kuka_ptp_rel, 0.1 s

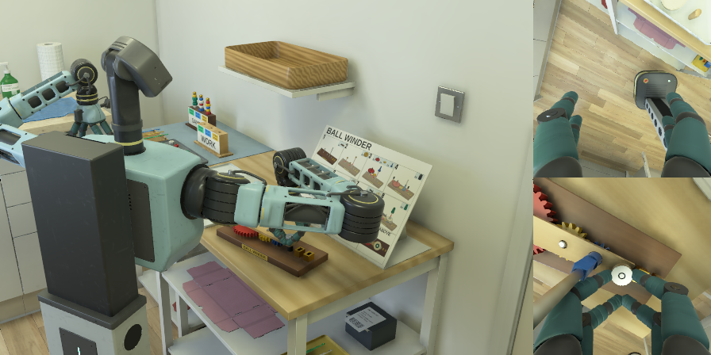R joints 71 69 -74 130 -97 93 -42, 369 -234 871, 0 0 -100, 20 -98 0, 21, tips 18 -19 131, 19 19 131, -19 5 126, -19 -6 127. L joints 80 96 -48 128 -68 114 -54, 302 370 1046, 0 0 -100, 0 -100 0, 112, tips 19 66 131, 19 -66 131, -19 -66 131, -19 66 131. Torso joints 626. Base. Camera -819 -806 1620, 81 43 -40, 47 -88 0

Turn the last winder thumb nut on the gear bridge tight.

R: PTP_REL {A1 -0.05, A2 -0.15, A3 -0.09, A4 -0.14, A5 -0.06, A6 0.00, A7 -0.51}
R: GRIP(7.2)
R: SET_thumb({thumb_x 0.0, thumb_y -8.0, thumb_z 3.0})
R: SET_index({index_x 0.0, index_y 12.0, index_z 5.0})
R: SET_middle({middle_x 0.0, middle_y 4.0, middle_z 2.0})
R: SET_ring({ring_x 0.0, ring_y -4.1, ring_z 2.0})
